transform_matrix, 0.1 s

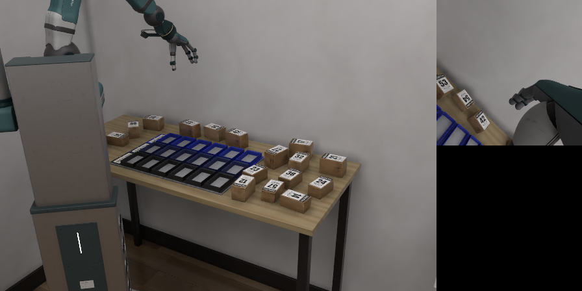R 336 -401 411, -9 -15 -98, 72 -69 4, 96, tips 15 -12 122, 21 104 124, 4 106 124. Base. Camera -1471 -329 851, 91 -10 -40, -12 -99 -3
matrix: 0.683 0.725 -0.094 0.336 0.709 -0.688 -0.155 -0.401 -0.177 0.039 -0.983 0.411; gripper: 0.096; thumb: 0.015 -0.012 0.122; index: 0.021 0.104 0.124; middle: 0.004 0.106 0.124
base: 0.000 0.000 0.000

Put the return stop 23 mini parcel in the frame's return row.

matrix: 0.705 0.696 -0.139 0.293 0.670 -0.717 -0.193 -0.438 -0.234 0.042 -0.971 0.366; thumb: 0.015 -0.014 0.122; index: 0.021 0.108 0.123; middle: 0.004 0.108 0.124
